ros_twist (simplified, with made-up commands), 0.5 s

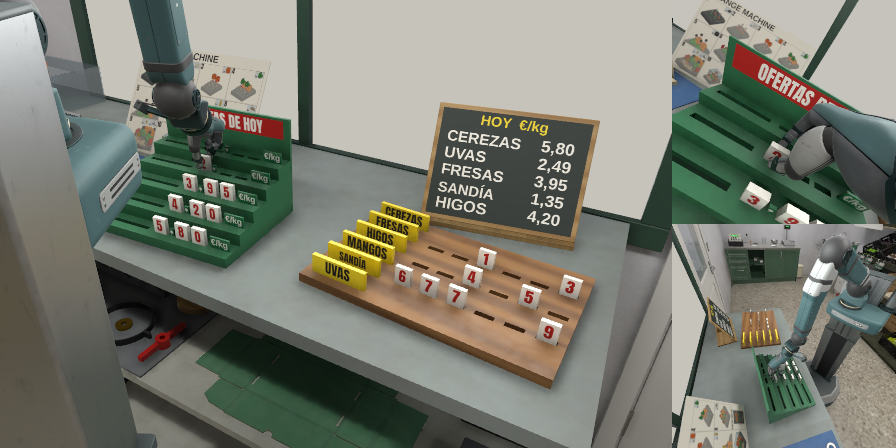R 602 -56 128, 23 19 -95, 89 -44 13, 7, tips 15 30 124, 15 62 126, 6 44 69. Base. Camera -441 -326 567, 87 -1 -49, 0 -100 2

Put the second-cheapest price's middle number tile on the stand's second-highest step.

twist: {linear: {x: -0.009, y: -0.013, z: 0.039}, angular: {x: -0.02, y: 0.01, z: 0.00}}
gripper: {position: 0.007}
thumb: {thumb_x: 0.002, thumb_y: 0.000, thumb_z: 0.000}
index: {index_x: 0.000, index_y: 0.000, index_z: 0.000}
middle: {middle_x: 0.000, middle_y: 0.001, middle_z: 0.005}
cmd_vel: {linear: {x: 0.000, y: 0.000}, angular: {z: 0.000}}
